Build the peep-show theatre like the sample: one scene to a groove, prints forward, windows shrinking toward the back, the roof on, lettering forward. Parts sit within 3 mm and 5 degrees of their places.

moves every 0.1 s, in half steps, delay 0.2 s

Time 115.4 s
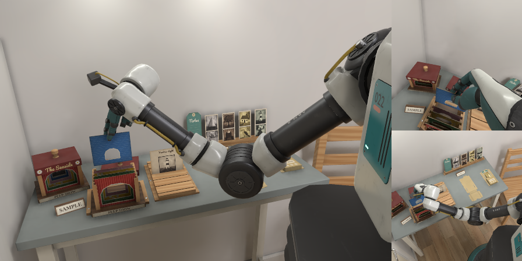C522 R438579441461592495472493596000t515540624i524551625m506552625r490542556l478542551e526581393

hold
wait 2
R499508498504504499500
R497522497506506498500i497492496r500501500
R497532495
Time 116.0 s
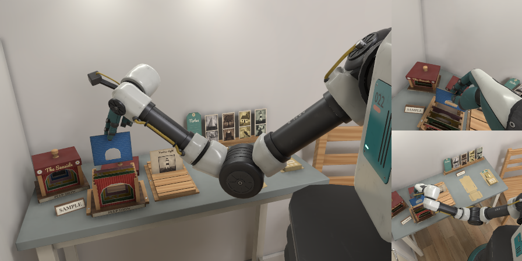C522 R438580441461592496472493596000t515540624i524551625m506552625r490542556l478542551e526581393

R499532496
R502540499
R504550499
R504564499
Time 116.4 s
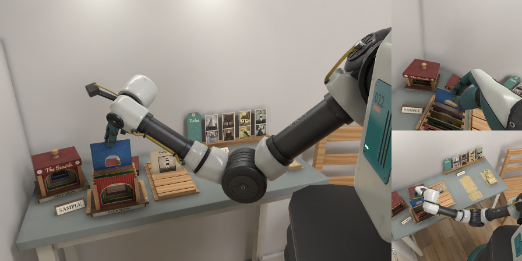C522 R438587441462592498474491596000t514540624i523551625m506552625r490543556l478542551e528584391

R501568498
R501556498
R501534498
R501514498
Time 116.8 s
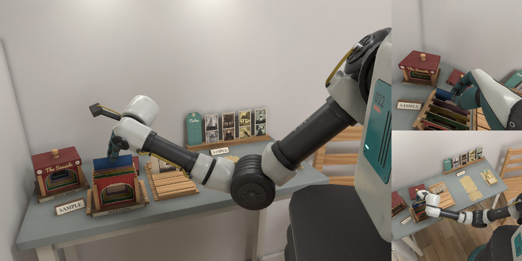C522 R438601441462593498474491596000t514540624i523551625m506552625r490543556l478542551e533588390

hold
hold
hold
R502494499t501507497i499496498m500497498
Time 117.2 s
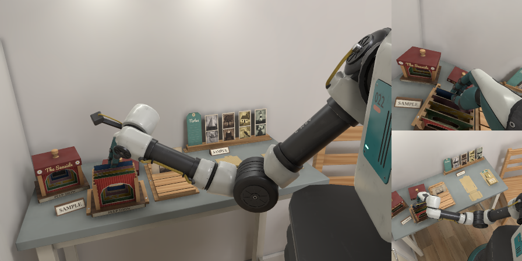C522 R438603441462592498474491596000t515540624i523551625m506552626r490543556l478542551e533588390

R501494502t499500500i500499500m500499500
R501490502t500498500i500502500m500502500
R502482499t500497500i500504500m500504500
R507462502t500497500i500504500m500504500
R516448512498500501500
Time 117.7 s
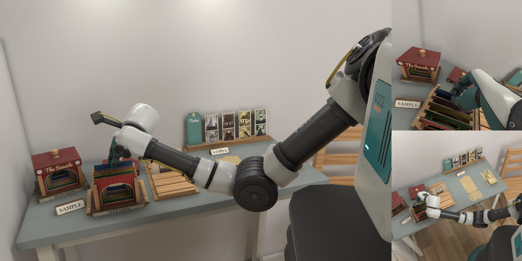C522 R438602442462592498474491596000t514537624i523552625m506553626r490543556l478542551e533588390

R544456540494498500500t501500500i500503500m500503500r500498502l500499501
R569474566489498499500r500499504l501498505
R589490584487496497500t501500500r500497505l500499504
R589494586485496498500r500499506l500499503
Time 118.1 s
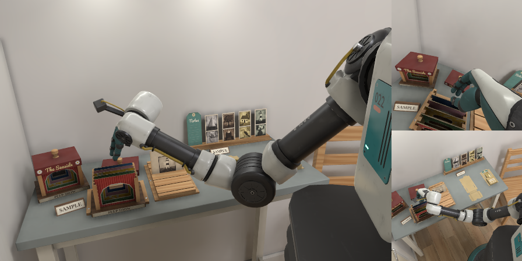C522 R443595447462592496474494596007t515535624i523557625m506557626r490542557l478541551e537588399

R590494584487496497500i500501500l500500502
R588496580487498497500r500501503
R584506575487498499500r500500502l500500502
R577522564487496499500r500500502
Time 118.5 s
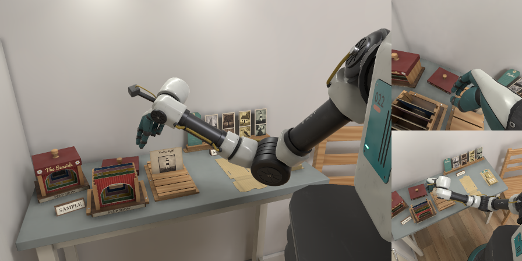C522 R461594464464592486471503596008t515535624i523558625m506558626r490540564l478540556e556585423

R553542538l500500502
R524554506
R505552488l501499502
R501536489l501500501
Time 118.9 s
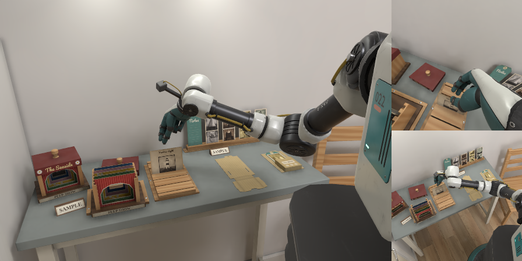C522 R473600475464591479469510595008t515535624i523558625m506558626r490540566l478540558e572579434

R500518494l501500501
hold
hold
hold
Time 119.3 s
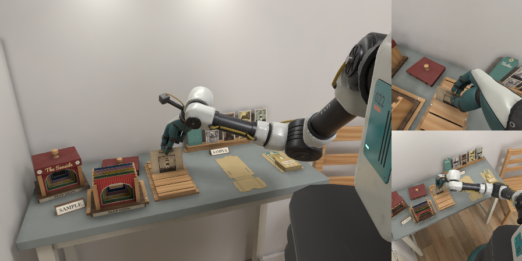C522 R474607473464591479469510595008t515535624i523558625m506558626r490540566l479539560e573581432

hold
hold
hold
R499496498
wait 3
Rt500504500i500496500m500495499
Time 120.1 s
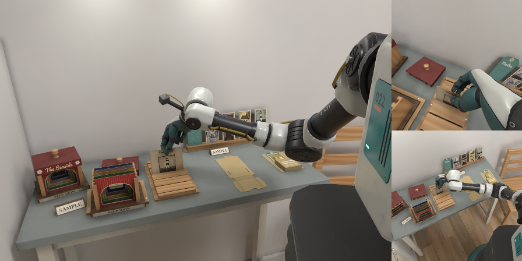C522 R474607473464591479470510595008t515535624i523558625m506558626r490540566l479539560e573581432

Rm500495499
Rt500504500i500496500m500495500
Rt500504500i500496500m500496500
Rt500501500i500496500m500501500
Rt500503499i500500499m500499499
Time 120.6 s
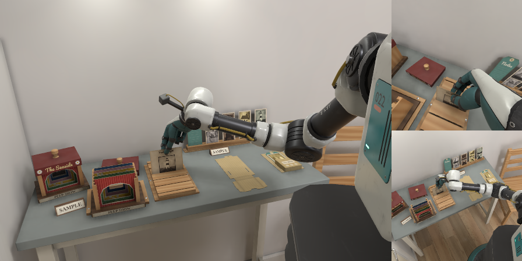C522 R474607473464591479470510595000t515539625i523554625m506553625r490540566l479539560e573581432

R499494498t501509497i499498499m500496498r500500498l500500498
R499486498t501515494i499495497m500493497r500500497
R498472501t501515494i499494497l500500497
R499454502i499493497m499492496r500500497
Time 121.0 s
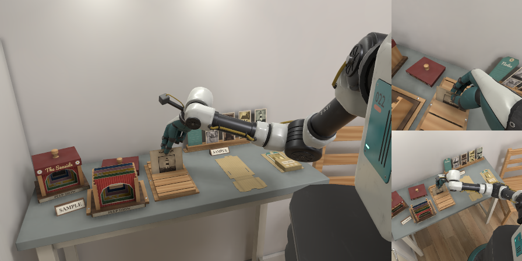C522 R473607473465591479470510595000t515541624i523553625m506553625r490540564l479540558e573581432

R499432502505500503500r500500497l501500498
R500410500511500503500r500500497l501501498
R498394494516500504500r500500497l501501498
R490388486516500506500l500500498
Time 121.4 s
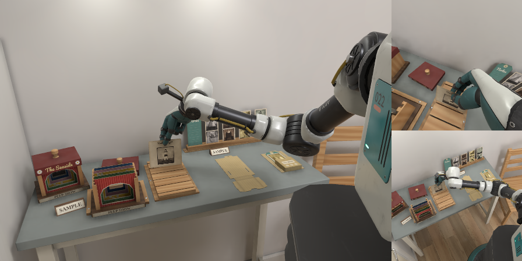C522 R473595474463591482469506595000t516541624i524553625m506552625r490540561l479540555e572577436

R474406472514502505500r500501497l500500498
R448436452511502503500
R426468433507502502500l500501498
R417490423504502501500r499501498
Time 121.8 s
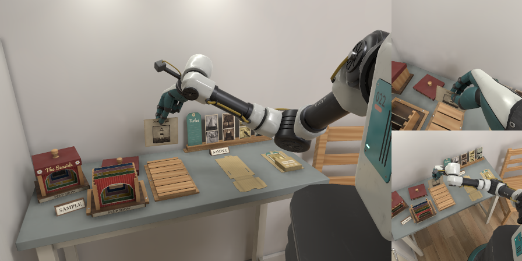C522 R468577470460591491470496595000t516541624i524553625m506552625r491541558l479540553e561578432

R417500421
R419502422502502499500
R421502428
R423506436502502501500
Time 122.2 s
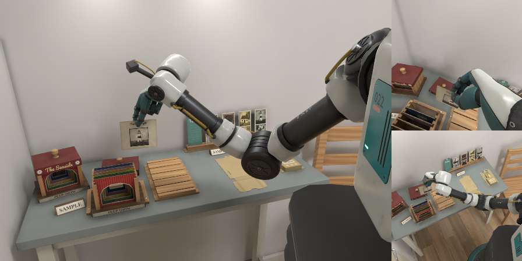C522 R451577455460591493472494596000t516541624i524553625m506552625r490542556l479541551e537583410

R435510451502502501500
R452510469
R476506486
R490500494
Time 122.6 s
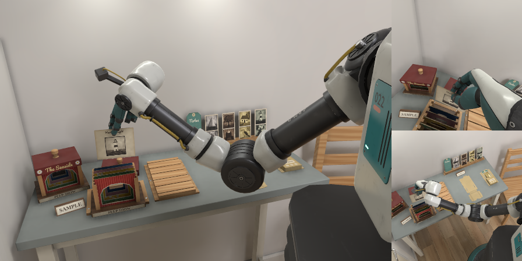C522 R439579446460591495472493596000t516541624i524553625m506552625r490542556l478541551e528581398

hold
hold
hold
hold
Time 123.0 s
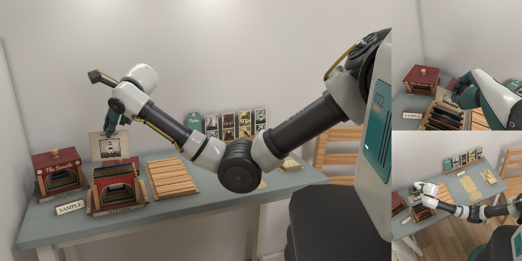C522 R437579445460591495473493596000t516541624i524553625m506552625r490542556l478541551e526580396

hold
hold
hold
R503496497
R504496499
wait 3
R503506495503496497500
R503514495505494497500
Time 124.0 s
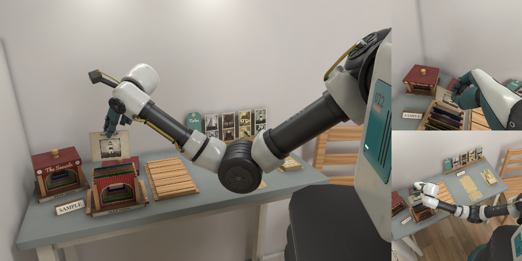C522 R437579445460591495473493596000t516541624i524553625m506552625r490542556l478541551e526580396

R502526493505492497500
R501530496503494497500
R501542496
R501548498
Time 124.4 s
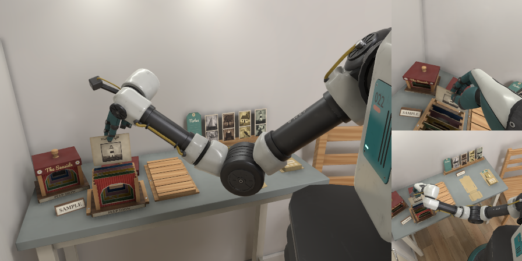C522 R437584445462592496468491594000t516541624i524553625m506552625r490542556l478541551e528582395

R503564497
R503572497
R501562498
R501540498
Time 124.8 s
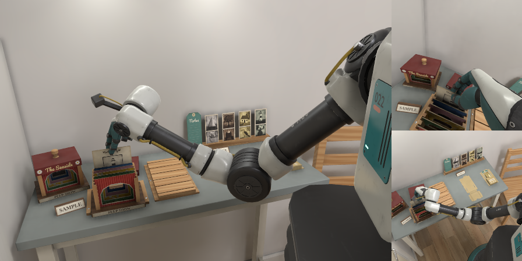C522 R437597445463593496468491594000t516541624i524553625m506552625r490542556l478541551e532586394

R501518498
hold
hold
hold
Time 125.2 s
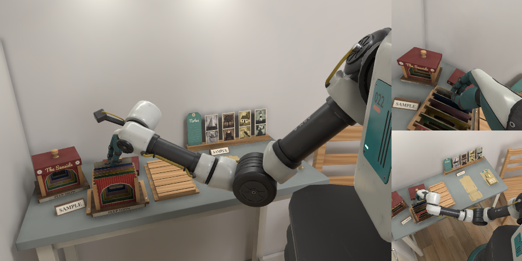C522 R437603445462593496468491594000t516541624i524553625m506552625r490542556l478541551e534587394

R502496499t501507498i499497499m500496498r500501500
R500494500t500499500i500499500m500499500r500500499
R501490502t500498500i500502500m500502500r500499500
R501482502t500496500i500504500m500504500r500499500
R502462499t500490500i501510500m500513500r500499502l500499502
R502440499t500486500i500513500m500514500r500499504l501497503
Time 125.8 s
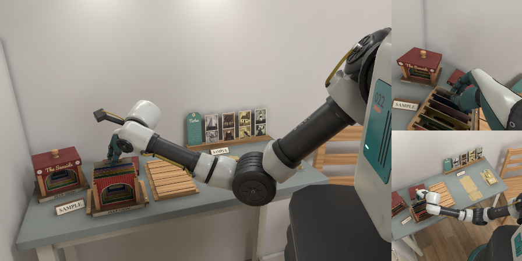C522 R437602445462593496468491594002t516538624i524555625m506554625r490541556l478541551e533587394

R502418506504494501500t500490500r500499507l500499505
R500412515508486500500l500499503
R499438527514478498500l501499503
R500470537520470497500r500500502l501500502
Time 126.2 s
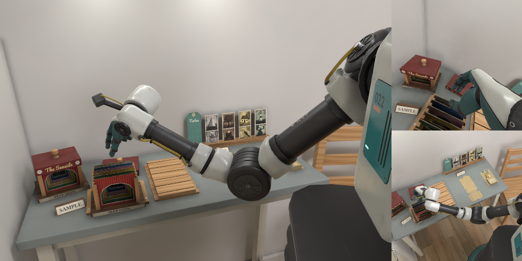C522 R437588447462593497464489593027t515526624i524568625m506568625r490540563l478539556e530583397

R501496541522464496500r500500502l501500502
R499496544522464498500
R499496544521464501500r500500502l500500501
R499496542521464501500l500500501
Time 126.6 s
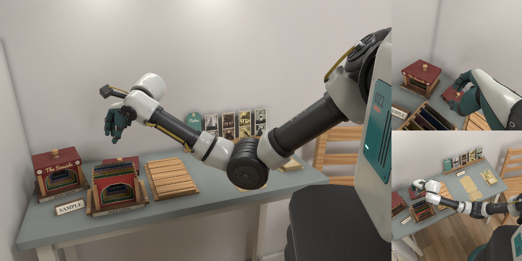C522 R436585455465594501444478580028t516525624i524568625m506568625r490540565l479539558e533582405

R501496541520464499500
R501496541522464498500
R501496541523464500500
R499496542523464500500
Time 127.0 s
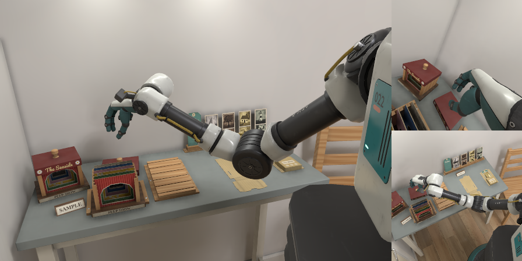C522 R436585464465593506427468560028t516525624i524568625m506568625r490540566l479539559e537580414

R501496541520466499500
R500494537518470499500
R501494529515476500500
R500494516510484499500
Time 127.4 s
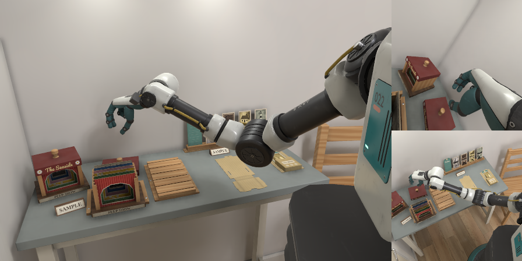C522 R435585473464593511415462536028t516525624i524568625m506568625r490540566l479539559e540576422

R502496506
hold
hold
hold
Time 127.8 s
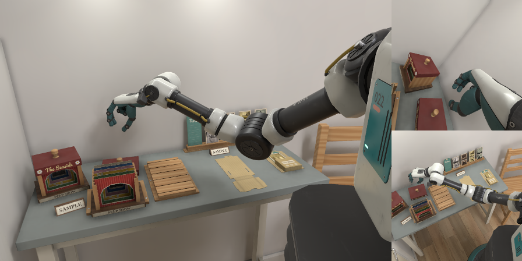C522 R435585476463592512412461528028t516525624i524568625m506568625r490540566l479539559e540574424

B506496500
B513491499
B517489499
B513492499
hold
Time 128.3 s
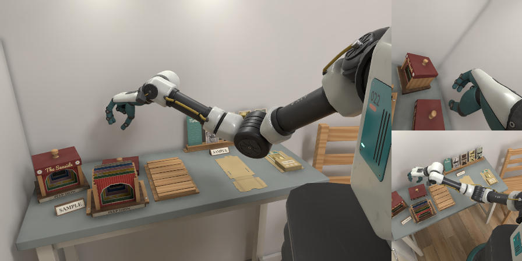C522 R433585479463592512413461529028t516525624i524568625m506568625r490540566l479539559e536574428

hold
hold
hold
hold
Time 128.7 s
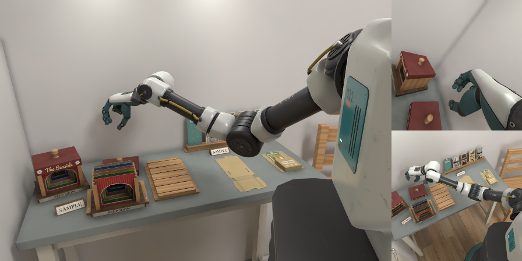C522 R431584480463592512413461529028t516525624i524568625m506568625r490540566l479539559e536575429

hold
hold
hold
hold
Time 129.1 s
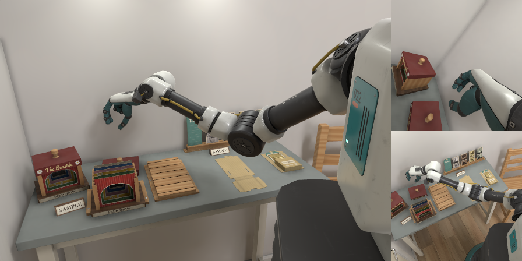C522 R431585481463592512412461529028t516525624i524568625m506568625r490540566l479539559e535574429

hold
hold
hold
hold
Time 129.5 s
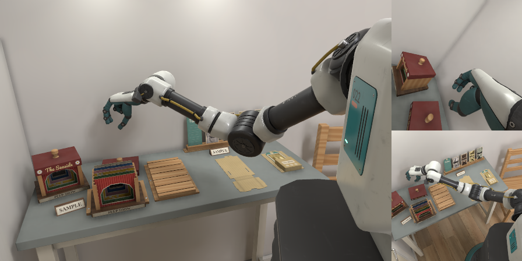C522 R431585481463592512413461529028t516525624i524568625m506568625r490540566l479539559e535574429

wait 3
R501510498
R501528498
R503558495
R503582495
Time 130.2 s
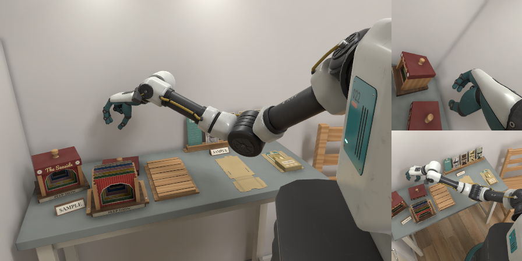C522 R431586481463592512413461529028t516525624i524568625m506568625r490540566l479539559e536575428

R503602495
R501606496
R503592497
R501570498
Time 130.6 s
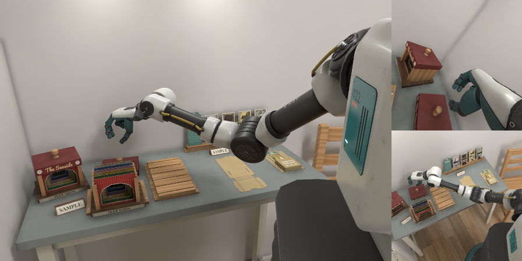C522 R431604480463592512412461529028t516525624i524568625m506568625r490540566l479539559e537579425

R501546498
R501530498
R501512498
hold
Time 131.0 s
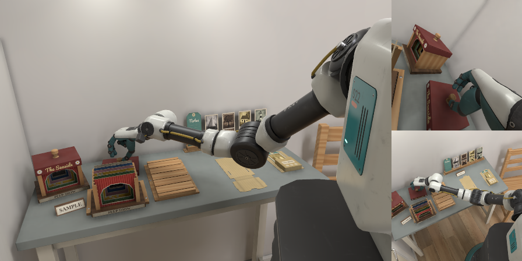C522 R431618480463592512413461529028t516525624i524568625m506568625r490540566l479539559e536580423

Rt499499500
hold
Rt499499501i500500501
hold
Rt500498501
hold
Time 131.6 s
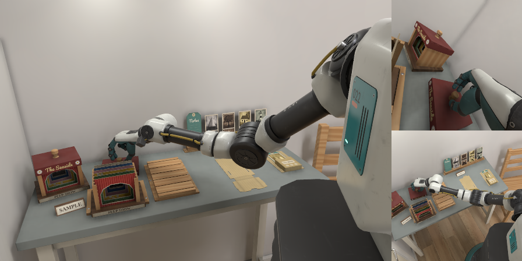C522 R431619480463592512413461529027t515526624i524568625m506568625r490540566l479539559e536580423

hold
Rt500505500i500494500m500495500
hold
Rt500505500i500493500m500495500
Rt500505500i500493500m500495500
Rt500505500i500493500m500495500
Rt500502499i499498499m500499500
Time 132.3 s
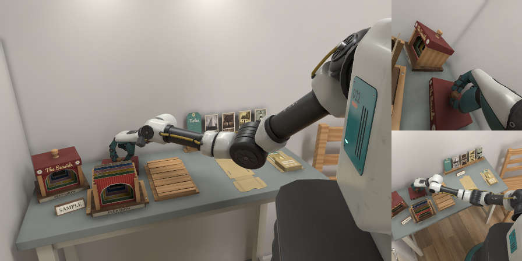C522 R431619480463592512412461529016t515531625i524561626m506563625r490540566l479539559e536580423

Rt501508497i499496498m500498498r500501499
Rt501514495i498494497m500495497r500500497l500501498
Rt502517494i498492497m500493497l501500497
Rt502515495r500500497l501501497
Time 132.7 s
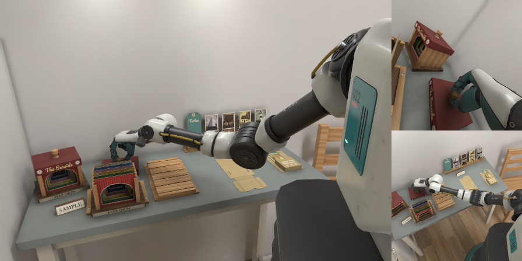C522 R431619480463592512412461529013t515532624i524559626m506562625r490540566l479539559e536580423

Rr500500497l501501497
Rr500500497
R503492497r500500497l500500498
R503484497
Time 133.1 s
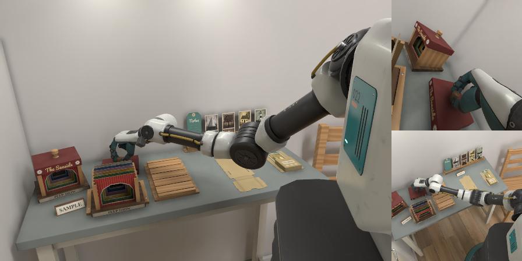C522 R431619480463592512413461529011t515534624i524559625m506561625r490540561l479540555e536580423

R501468498r500501497l500500498
R501452498
R501428498
R503406497500498500500r499501498l500501499
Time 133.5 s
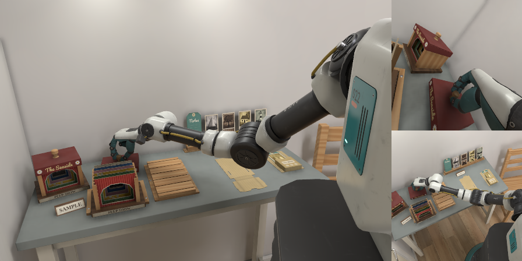C522 R431614480463592512413461529011t515534624i524559625m506561625r490541558l479540553e536580423

R504390491
R505386478
R510404454500496500500r500501499l500501499
R517432425500494500500
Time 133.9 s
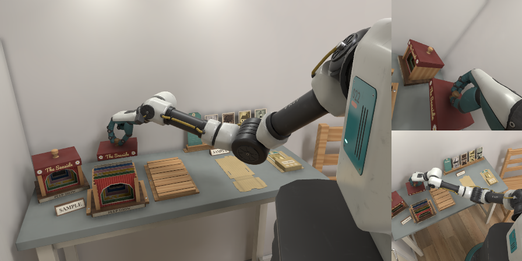C522 R431595479463592512412461528011t515534624i524559625m506561625r490541557l478541552e538578427

R521464401500492500500
R522484389500492500500
R524494386500492500500
R524498386500490500500
